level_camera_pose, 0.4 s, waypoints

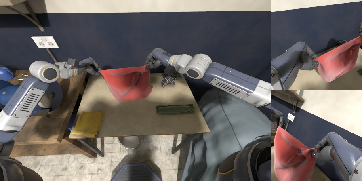R 58 338 453, -51 80 33, -42 -56 71, 0, tips 15 37 125, 20 51 126, 5 51 126, -12 47 122, -28 49 109. L -178 378 434, 56 81 17, -8 25 -96, 0, tips 8 -43 124, 18 -50 125, 4 -53 127, -13 -47 121, -28 -49 109. Base. Head -3 50. Camera 1504, 0 77 64, 100 0 0
R515585363449580533458444571000t500500500i500500500m500500500r500500500l500500500 L456594358556581517492525404000t500500500i500500500m500500500r500500500l500500500 B500500500 E500500

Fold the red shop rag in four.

R516587363458584535475453584000t502525490i499485494m500493496l501501500 L456591359549583526499531405000t510479491i502513495m500507496r500499500 E497500
